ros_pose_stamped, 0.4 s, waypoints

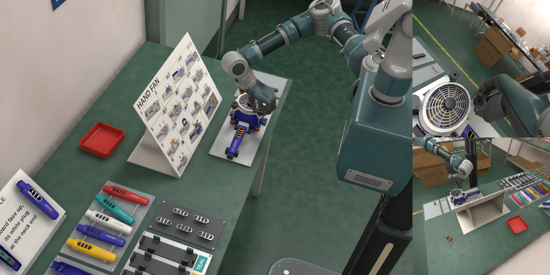R 376 -313 859, 0 -1 -100, -96 -27 1, 18, tips 14 31 124, 24 64 125, 6 63 125, -10 40 62, -21 39 56. Base. Camera 181 906 1963, 21 -66 -72, -94 -35 5
pose: {position: {x: 0.3763, y: -0.3133, z: 0.8587}, orientation: {x: 0.798, y: -0.603, z: 0.002, w: 0.005}}
gripper: {position: 0.0176}
thumb: {thumb_x: 0.0140, thumb_y: 0.0307, thumb_z: 0.1244}
index: {index_x: 0.0240, index_y: 0.0640, index_z: 0.1254}
middle: {middle_x: 0.0058, middle_y: 0.0627, middle_z: 0.1254}
ring: {ring_x: -0.0097, ring_y: 0.0398, ring_z: 0.0625}
little: {little_x: -0.0207, little_y: 0.0391, little_z: 0.0562}
base: {forward: 0.0000, left: 0.0000, turn_left: 0.000}

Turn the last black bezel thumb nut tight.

pose: {position: {x: 0.3763, y: -0.3138, z: 0.8584}, orientation: {x: 0.561, y: -0.828, z: 0.003, w: 0.006}}
gripper: {position: 0.0027}
thumb: {thumb_x: 0.0164, thumb_y: 0.0445, thumb_z: 0.1210}
index: {index_x: 0.0230, index_y: 0.0583, index_z: 0.1235}
middle: {middle_x: 0.0057, middle_y: 0.0569, middle_z: 0.1235}
ring: {ring_x: -0.0097, ring_y: 0.0398, ring_z: 0.0586}
little: {little_x: -0.0207, little_y: 0.0395, little_z: 0.0534}
base: {forward: 0.0002, left: 0.0002, turn_left: 0.000}
